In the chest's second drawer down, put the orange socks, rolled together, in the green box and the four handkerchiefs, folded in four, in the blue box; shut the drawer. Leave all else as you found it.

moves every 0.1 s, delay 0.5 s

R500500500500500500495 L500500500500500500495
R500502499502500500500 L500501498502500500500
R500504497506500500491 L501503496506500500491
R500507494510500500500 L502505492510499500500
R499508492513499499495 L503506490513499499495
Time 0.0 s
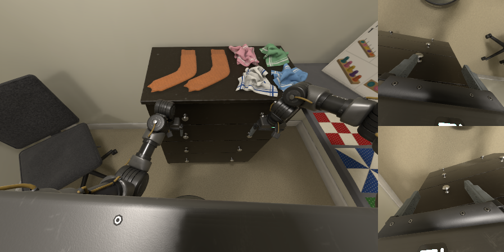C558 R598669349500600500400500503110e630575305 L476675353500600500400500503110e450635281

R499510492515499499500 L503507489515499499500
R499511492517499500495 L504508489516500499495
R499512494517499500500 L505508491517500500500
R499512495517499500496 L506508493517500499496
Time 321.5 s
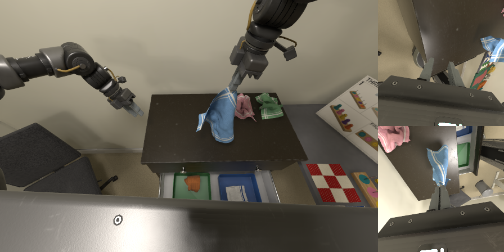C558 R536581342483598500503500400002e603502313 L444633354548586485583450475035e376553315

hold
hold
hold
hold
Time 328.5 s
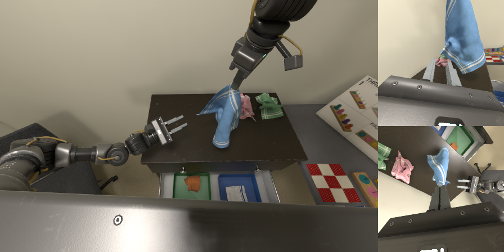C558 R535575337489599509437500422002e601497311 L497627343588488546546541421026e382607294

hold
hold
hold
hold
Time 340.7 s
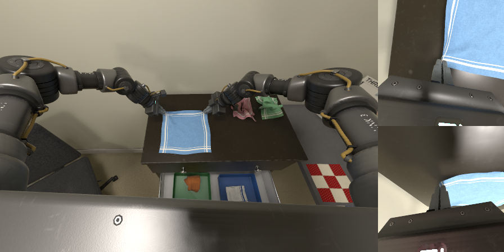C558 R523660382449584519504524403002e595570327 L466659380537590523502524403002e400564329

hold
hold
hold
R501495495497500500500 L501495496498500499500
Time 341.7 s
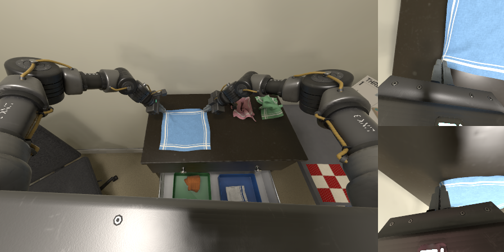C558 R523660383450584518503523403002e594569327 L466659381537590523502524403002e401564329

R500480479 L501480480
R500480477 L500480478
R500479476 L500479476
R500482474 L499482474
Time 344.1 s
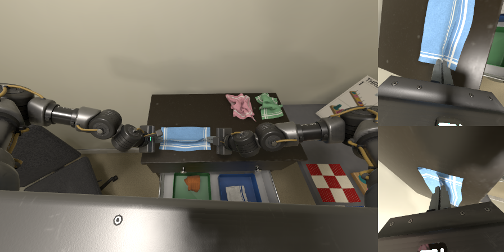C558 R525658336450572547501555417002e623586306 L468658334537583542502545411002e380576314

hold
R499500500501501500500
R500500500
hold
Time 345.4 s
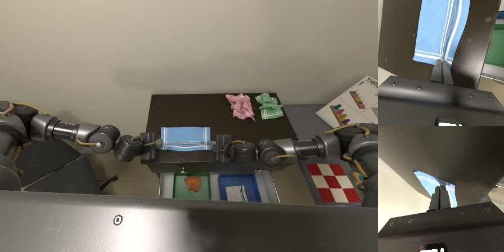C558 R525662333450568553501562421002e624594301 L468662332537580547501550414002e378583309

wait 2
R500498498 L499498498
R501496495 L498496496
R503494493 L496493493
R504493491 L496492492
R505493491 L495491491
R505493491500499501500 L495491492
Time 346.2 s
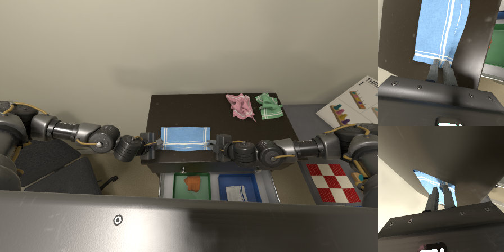C558 R525662333450568553501562421014e624594301 L468661332537580547501550414014e378583309

R506492492 L495491493
R506492493 L497491494
R507492496 L499492496
R507493498500500499504 L500493498499499500504
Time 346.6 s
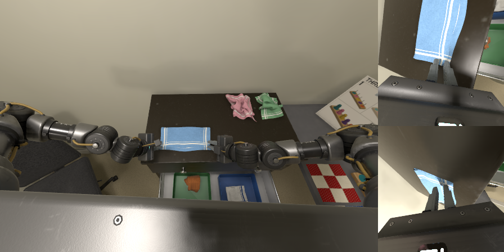C558 R526660330450568553501562421014e626593299 L466659329537580547501550414014e376581308

R508493500500499498500 L501493500498498500500
R509493501501497498507e507485503 L503493502497497499506
R510493502501495497500e509482503 L506494502496495498500
R512492502502494496503e510482501 L507494503495493498500
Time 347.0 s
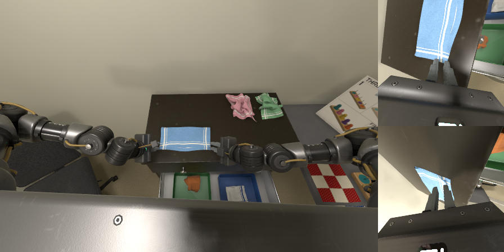C558 R529656327449568553501562421014e630592297 L465655326537580547501550414014e374579307

R514492502502493495500e511480500 L508494504493491499500
R515492502502491495500e510478500 L508494505492489499504
R515492503502490494500e510476501 L509494505491488498500
R516492503503489493505e509477500 L510494505490487498503
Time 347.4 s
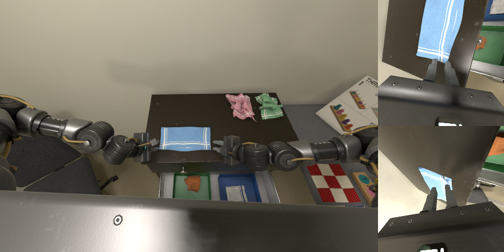C558 R532653327449569552506562422021e633586297 L466652327536581546506547412020e378574312

R516492503503488492500 L511494506489486497500
R516492503503488492500 L512494506489485497500
R517492504503487492500 L513494506488484497500
R517492504503487492505 L514494506488484497504e528477512
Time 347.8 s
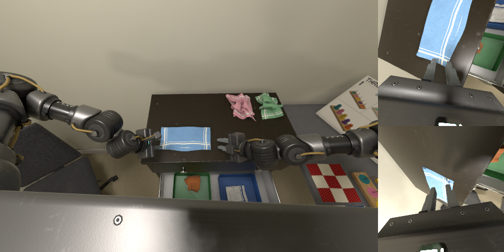C558 R537650328449571549517564425024e637578297 L469650328533584543517539410024e390564324

R518492504504486491500 L514495506487483497500
R518493504504486491503 L514495506487483497503
R517493504504486491500 L514495506487483497500
R517492505503487491503 L514495506488484496500
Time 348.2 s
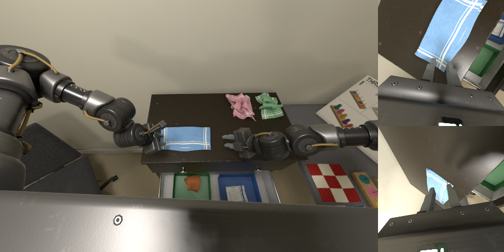C558 R545647330449574543537564433029e640569296 L474647331529589535538523411027e403555331

R517493505503487491500 L514495506488484496500
R517493505504487491500 L514494506488484497504
R516494504504487492500 L514495506489485497500
R516494504503488492505 L514495505489486497503
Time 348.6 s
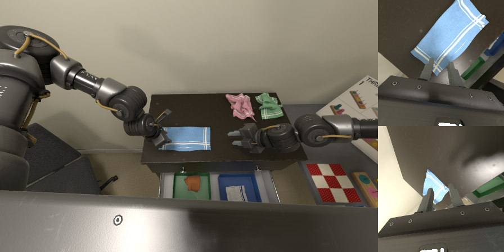C558 R551644331450578538554563444037e643561295 L479646333526593526557508418034e411548334

R514495504503489493500e500484501 L513496504490487497500
R512494504503489493503e500486501 L512496504490488497500
R511495503503490493500 L510496504491488497500
R511495503502492494500 L509496504492489498504
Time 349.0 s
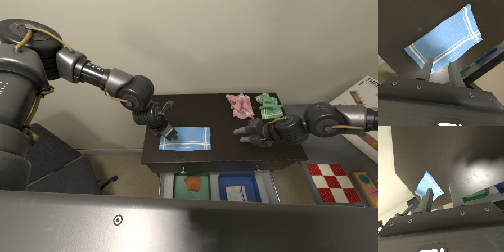C558 R559641334453582533572557461040e645556293 L485643336526595515575490435038e414546335

R510496502501493495500 L508497503494491499500
R508497502501494496500 L507497503495494499500
R505498501 L504498501497496499500
R501499500501499499503
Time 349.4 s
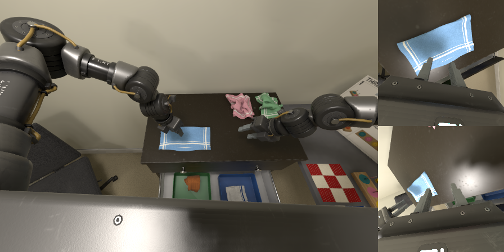C558 R563639335456585530581552473048e645550293 L489642337527596508584480449041e416546335

R500500500500500500500
R499500500
hold
hold
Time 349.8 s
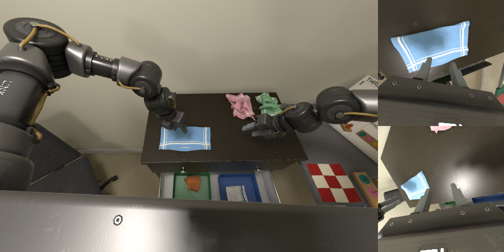C558 R567637336459587528587547482048e645548293 L492640339529596503588475460045e417547336

hold
L509504501500498503500
L519508501499495506497
L531512501499492508500e556501506
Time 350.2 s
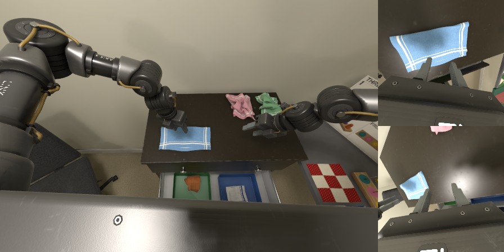C558 R567637336459587528587547482051e646548293 L493640339529596503589474461045e417547336

L537513502499489510500
L541515502499488512500
L542516501498488513500
L539517501499488512500
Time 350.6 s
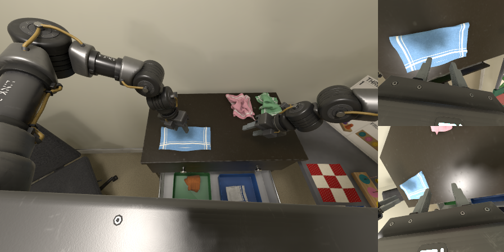C558 R567637336459587528587546482051e646548293 L496642339525597503590477464042e424547337

L533517501499489510500
L525516500500492508500
L517515500500495506500
L511514500500496504500
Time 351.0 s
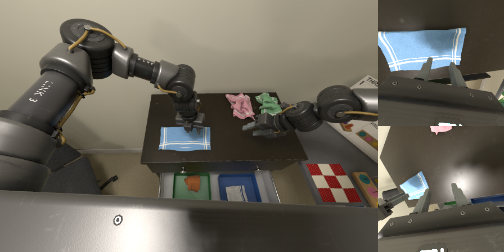C558 R567637336459587528587547482051e645548293 L511648340510599503597491479042e450549337

L506515500499497503500
L504514500
L504514500500499501500
L503512500500499501500
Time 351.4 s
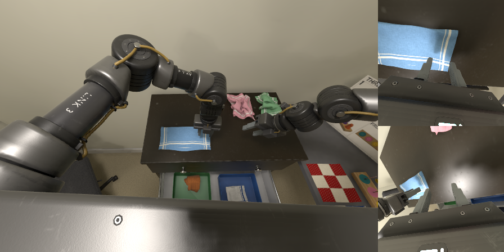C558 R567637336459587528587547482051e645548293 L523655340497600502600504491042e471555332

L502510500
L501505500
L500501500500499500500
hold
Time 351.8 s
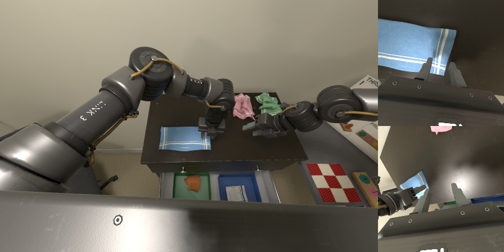C558 R567637336459587528587547482051e646548293 L525660340494600501600506494042e477560329

hold
hold
L500502499
L500504500
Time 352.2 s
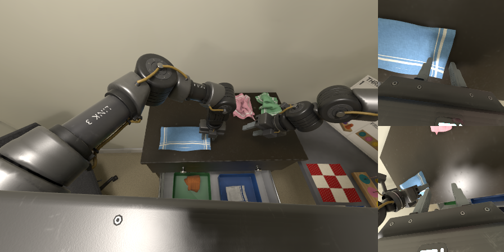C558 R567637336459587528587547482051e645548293 L525663340493600501600507495042e479562328

L500506500
L500506500
L500505499
L499503500
hold
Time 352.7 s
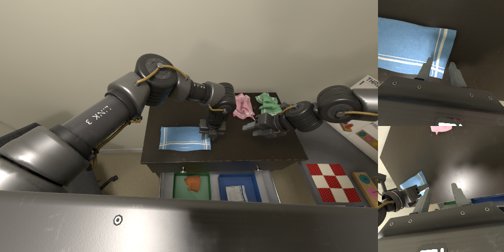C558 R567637336459587528587547482051e646548293 L525663340493600501600507495042e479563327

L499501500
L499501500500500500460
L499501500500500500460
L499501500500500501460
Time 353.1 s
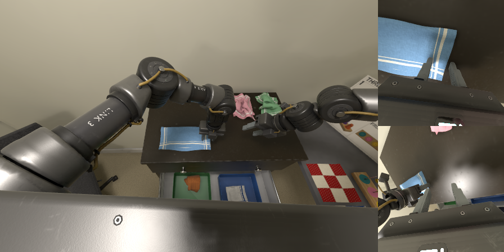C558 R567637336459587528587547482051e646548293 L525665340493600501600507495042e479564327

L499500500500500501469
L500500500
hold
hold
hold
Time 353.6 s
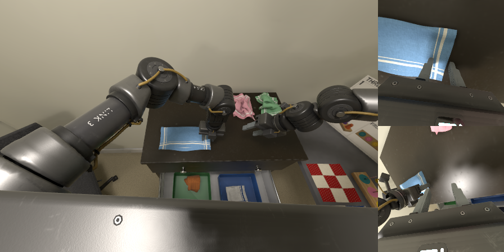C558 R567637336459587528587547482051e646548293 L525665340494600501600506495024e479564327

L498498500
L496496499
L495493499
L495490499
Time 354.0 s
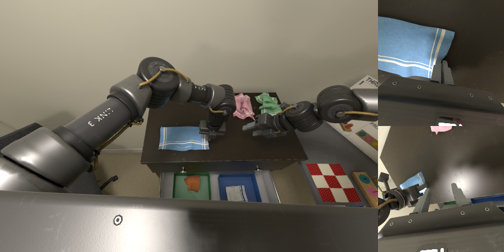C558 R567637336459587528587547482051e646548293 L525665341493600501600507495003e480564327

L495487500499499500500
L495486500
L495488499500499500500
L496490499
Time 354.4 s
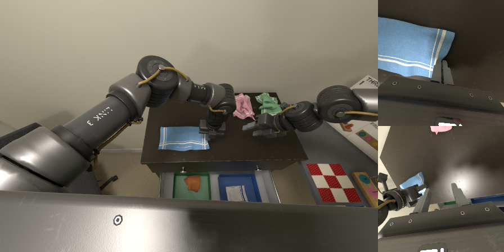C558 R567637336459587528587547482051e645548293 L524663340493600501600507495002e478562328

L498494500
hold
hold
L496495500
